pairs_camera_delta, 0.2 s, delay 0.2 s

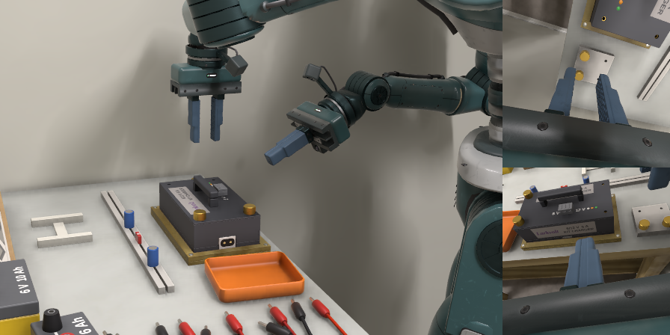R 38 -19 1231, -79 55 -27, -48 -29 83, 0. L -79 -57 1266, -4 95 31, -90 10 -42, 26. Base. Camera 451, 3 -95 -30

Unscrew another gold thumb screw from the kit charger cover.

R: position x=+0 y=+0 z=+0 grip=+1 | L: position x=+29 y=+24 z=-72 rotation rx=-1.9 ry=+48.3 rz=+15.4
